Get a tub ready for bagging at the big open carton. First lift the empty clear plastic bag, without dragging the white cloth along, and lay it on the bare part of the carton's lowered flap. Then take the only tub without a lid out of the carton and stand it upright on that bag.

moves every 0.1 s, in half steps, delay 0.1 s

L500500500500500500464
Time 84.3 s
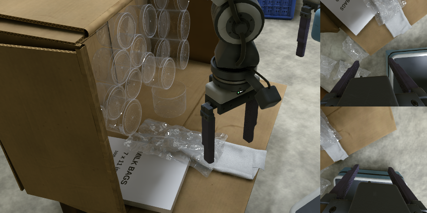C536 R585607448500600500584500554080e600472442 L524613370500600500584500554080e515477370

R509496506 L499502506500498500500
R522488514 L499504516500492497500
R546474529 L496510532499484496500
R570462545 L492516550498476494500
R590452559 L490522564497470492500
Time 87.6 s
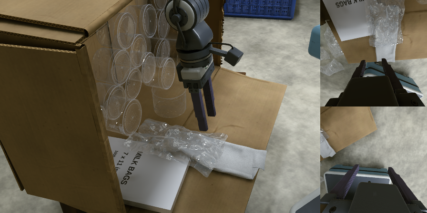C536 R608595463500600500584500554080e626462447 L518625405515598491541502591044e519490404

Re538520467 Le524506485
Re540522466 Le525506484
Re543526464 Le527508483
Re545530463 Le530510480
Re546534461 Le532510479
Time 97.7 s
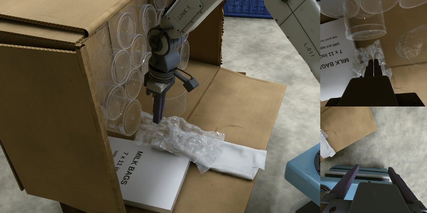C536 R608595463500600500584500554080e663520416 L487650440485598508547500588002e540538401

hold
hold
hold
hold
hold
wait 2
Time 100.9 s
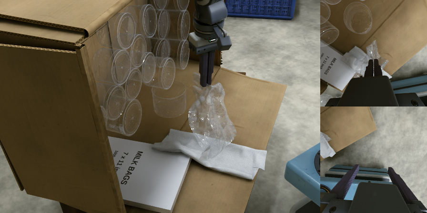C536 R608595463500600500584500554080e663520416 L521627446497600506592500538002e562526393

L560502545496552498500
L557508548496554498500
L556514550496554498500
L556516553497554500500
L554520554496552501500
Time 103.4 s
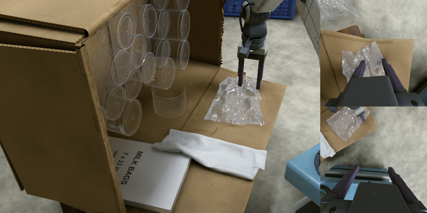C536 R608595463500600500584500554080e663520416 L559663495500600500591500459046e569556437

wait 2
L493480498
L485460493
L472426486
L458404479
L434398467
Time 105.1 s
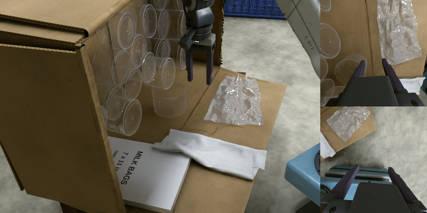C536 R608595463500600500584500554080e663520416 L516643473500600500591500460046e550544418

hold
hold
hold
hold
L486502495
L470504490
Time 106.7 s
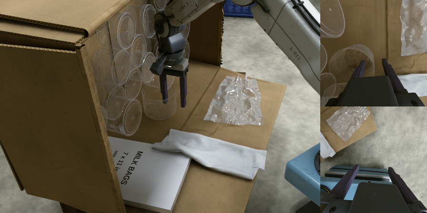C536 R608595463500600500584500554080e663520416 L499656465500600500591500460046e539552419

L500502500500500500460
L500500500500500500460
L500500500500500500484
hold
hold
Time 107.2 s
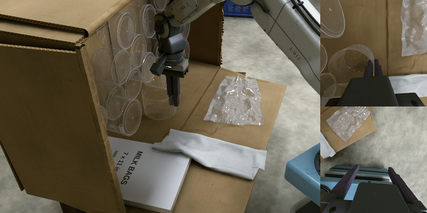C536 R608595463500600500584500554080e663520416 L499656465500600500591500459004e539552419

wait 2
L510484500
L520466500
L540438503
L560420504
L588424505
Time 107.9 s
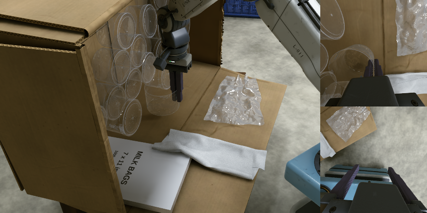C536 R608595463500600500584500554080e663520416 L502651465500600500591500459004e541549418

L614442506
L632466505
L642482505
L646490507
L646494507
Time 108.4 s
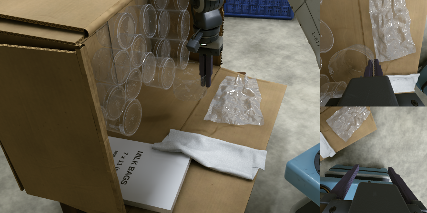C536 R608595463500600500584500554080e663520416 L525641467500600500591500460004e554538414

L647498509
L642508508
L618532506
L588560502
L553574501
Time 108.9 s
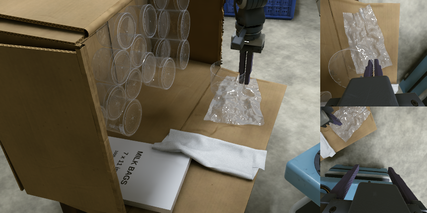C536 R608595463500600500584500554080e663520416 L551643469499600500591500460004e567534413

L527572500
L510558500502498499500
L503544500
hold
L500514500
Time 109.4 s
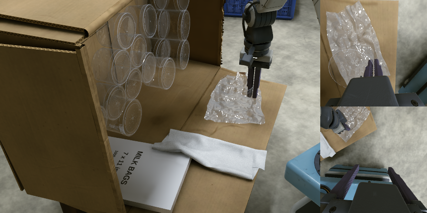C536 R608595463500600500584500554080e663520416 L556655469500600500592500460004e569538419

hold
hold
hold
hold
hold
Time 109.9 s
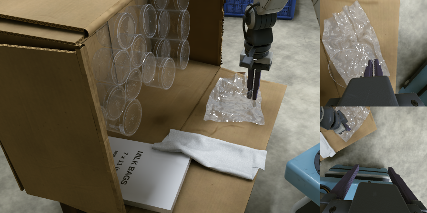C536 R608595463500600500584500554080e663520416 L556656469500600500592500461004e569538420

hold
hold
hold
hold
hold
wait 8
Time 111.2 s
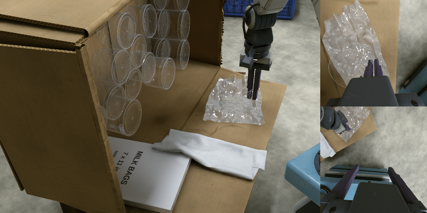C536 R608595463500600500584500554080e663520416 L556656469500600500592500460004e569538420

hold
hold
hold
hold
hold
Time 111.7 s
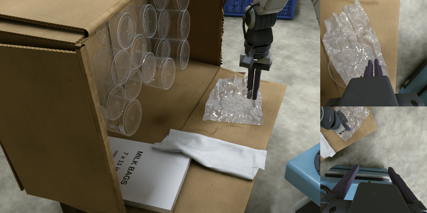C536 R608595463500600500584500554080e663520416 L556656469500600500592500460004e569538420

L500500500500500500500
hold
hold
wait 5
L500500500500500500533
hold
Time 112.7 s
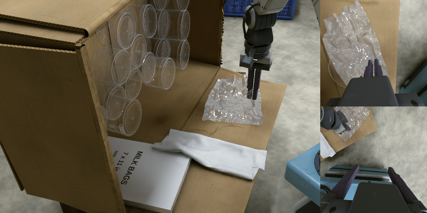C536 R608595463500600500584500554080e663520416 L556656469499600500592501460004e569538420

hold
hold
L500496500
L500484500499500498500
L500466500
L500438500
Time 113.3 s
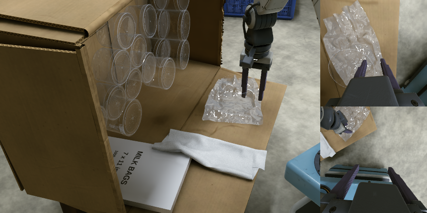C536 R608595463500600500584500554080e663520416 L556655469500600500592500460037e569538420

L500412500
L506390501
L512378503500500500540
L524378505500502500540
L532388506500502500526
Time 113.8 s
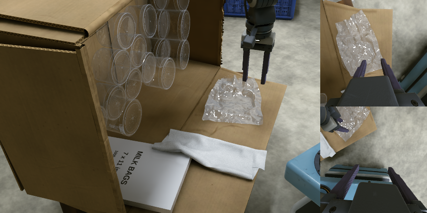C536 R608595463500600500584500554080e663520416 L557639469500600500592500461055e571532411

L532410506
L525432504
L517460503
hold
hold
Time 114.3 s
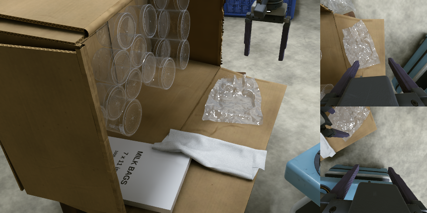C536 R608595463500600500584500554080e663520416 L562622470500600500592500460080e575528404

hold
hold
hold
hold
hold
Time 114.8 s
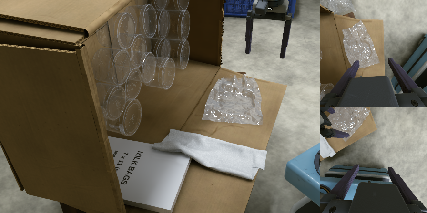C536 R608595463500600500584500554080e663520416 L562621470500600500592500460080e575528404

hold
hold
hold
hold
hold
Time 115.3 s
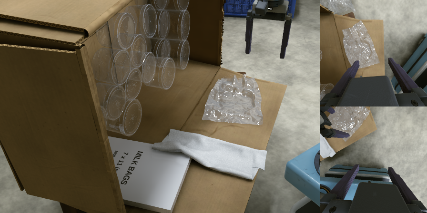C536 R608595463500600500584500554080e663520416 L562621470500600500592500460080e575528404

done
